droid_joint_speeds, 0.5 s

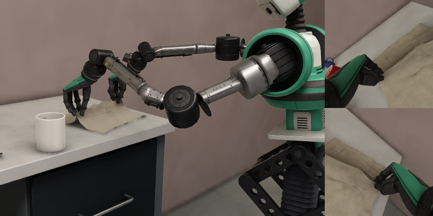R joints 96 -7 -93 45 -118 61 -118, 667 120 49, 0 12 -99, 100 1 0, 0, tips 15 40 124, 22 52 126, 4 57 123, -13 49 122, -27 51 109. L joints 59 39 -27 76 42 -76 12, 662 341 50, -1 0 -100, -100 -1 1, 0, tips 16 -38 126, 22 -51 126, 5 -52 126, -12 -48 122, -28 -49 109. Torso joints 231. Camera -249 1411 420, 47 -85 -24, -87 -49 4

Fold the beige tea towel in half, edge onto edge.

[0.00, 0.00, 0.00, 0.00, 0.00, 0.00, 0.00, 1.00, 0.000, 0.000, 0.000, 0.000, 0.000, 0.000, 0.000, 0.000, 0.000, 0.000, 0.000, 0.000, 0.000, 0.000, 0.000, -0.01, 0.01, 0.00, 0.02, 0.00, -0.01, 0.01, 1.00, 0.000, 0.000, 0.000, 0.000, 0.000, 0.000, 0.000, 0.000, 0.000, 0.000, 0.000, 0.000, 0.000, 0.000, 0.000, 0.000]
